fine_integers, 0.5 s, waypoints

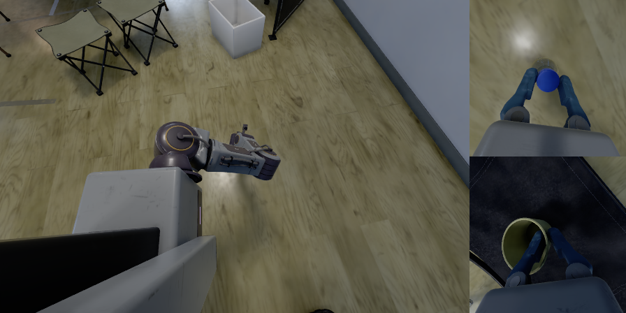R 378 -580 432, 42 -16 -89, -37 -93 0, 2. L 242 447 223, 25 31 -92, 78 -63 0, 30. Base. Camera 164 56 1059, 3 36 -93, 100 -7 0
37823,-57971,43207,29224,-5690,6974,158,24162,44691,22280,-26362,-12524,-5444,2988,0,0,0

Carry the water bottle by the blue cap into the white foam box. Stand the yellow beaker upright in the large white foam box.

37671,-54662,49045,29181,-5794,6927,44,24852,41990,29375,-26288,-12628,-5470,1,29,-22,-3
